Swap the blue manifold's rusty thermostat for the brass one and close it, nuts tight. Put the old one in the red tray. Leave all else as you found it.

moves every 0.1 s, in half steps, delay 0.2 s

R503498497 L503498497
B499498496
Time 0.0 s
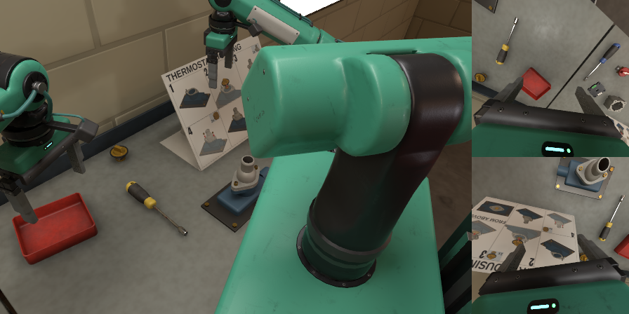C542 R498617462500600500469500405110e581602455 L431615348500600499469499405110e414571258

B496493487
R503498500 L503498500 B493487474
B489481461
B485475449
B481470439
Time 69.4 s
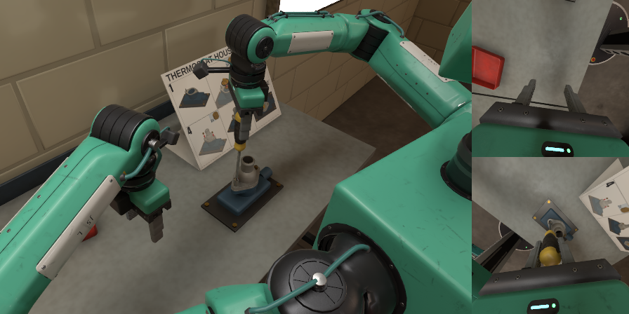C542 R511618403500600501474499597033e587579455 L468631344500600500577500436060e436597260

R504500499499500499519
hold
hold
hold
R501498499500526500500
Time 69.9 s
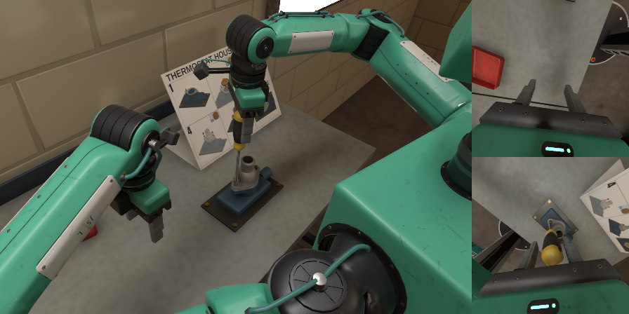C542 R511618403500600500474500596052e587579455 L468631344500600500577500436060e436597260

R501498499500568500500
R503498500501600501500
R503498500501612501500e506476497
R503498500501614501500
R504498499500612500500e506472494
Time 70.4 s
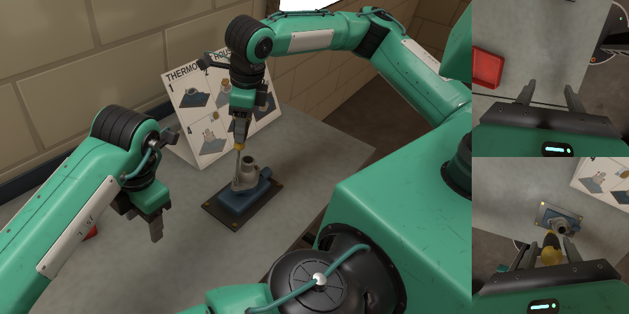C542 R511618403500600501536499593052e588576455 L468631344500600500577500436060e436597260

R504498499500614500500
R503498500501614501500
R503498500501614501500e506474494
R503498500500612503500
R503496500500612503500e507470493
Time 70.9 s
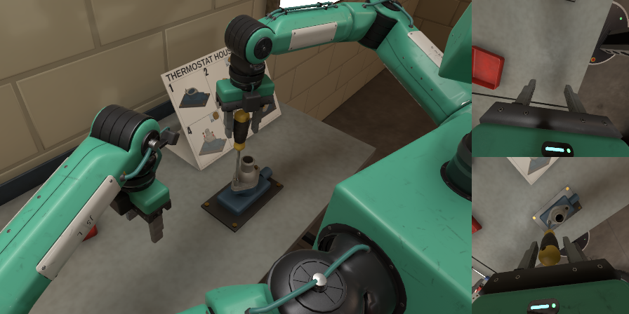C542 R511619403501600501599499516052e589568453 L468631344500600500577500436060e436597260

R503498500500612500500
R503498500500612500500e506468489
R504500499500612500500
R503496500501612501500e507466487
R503496500500614503500
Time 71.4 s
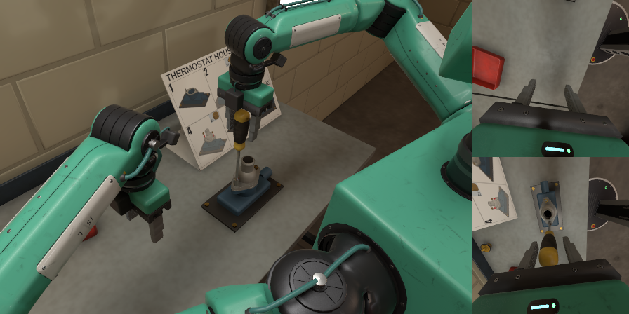C542 R511619403501600501564500424052e591560451 L468631344500600500577500436060e436597260

R503498500500614503500e506466486
R504500499500614500500
R504498499500612500500e504460479
R503498500500612503500
R503496500500612503500e504460476
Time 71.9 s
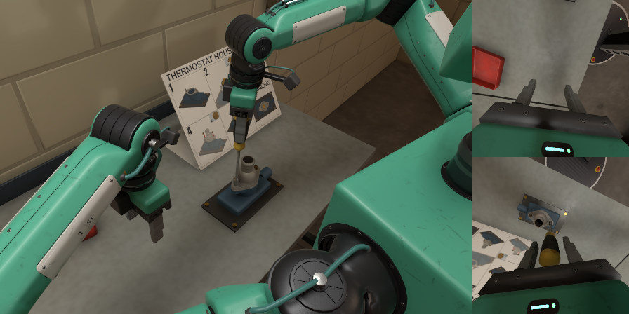C542 R511619403501600501466501406052e593550446 L468631344500600500577500436060e436597260

R503498500499612501500
R503498500500612500500e501460470
R503498500500612500500 L503498500
R503496500501614501500e500456463
R503498500501612501500
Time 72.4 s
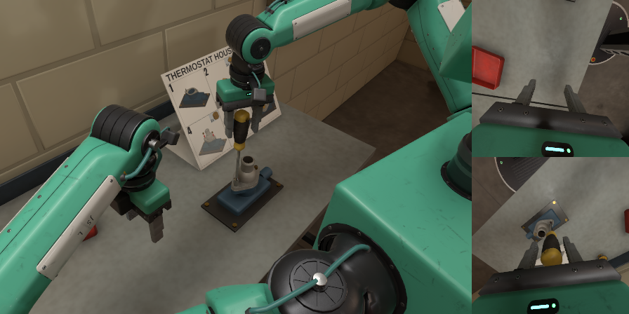C542 R511618403501600500402501481052e594539439 L468631344500600500577500436060e436597260

R504498499500588503500
R504498499500544503500e500484483
R504498501
R503498500500500500500
R503498500500498500460
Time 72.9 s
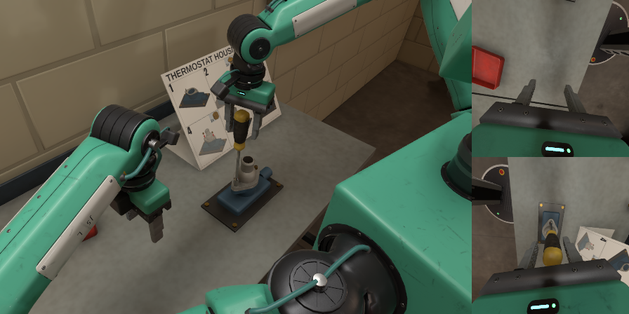C542 R511618403500600501409500541052e595532433 L468631344500600500577500436060e436597260

R503498500500500500460
R503498500500500500460
R503498500500500500490
R503498497500474500490
R503498497500430500490e496528527
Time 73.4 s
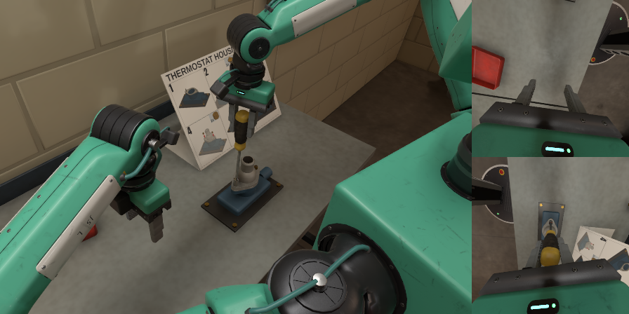C542 R511618403500600501409500541031e594532433 L468631344500600500577500436060e436597260

R503498500500398500500
R503498500499388499500e496548538
R503500500499390499500
R504500499499388499500e493546533
R504500499499388499500
